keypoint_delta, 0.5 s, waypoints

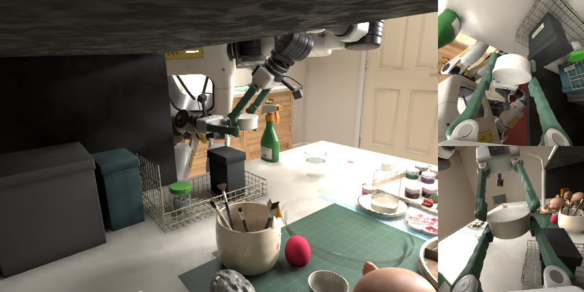R 69 195 888, 77 0 -64, -64 0 -77, 81. L 66 149 890, -52 77 38, -59 -1 -80, 88. Camera 377, -1 27 96, 100 5 0

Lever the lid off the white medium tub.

R500500500492499490509499511 L518484491509503501488502488
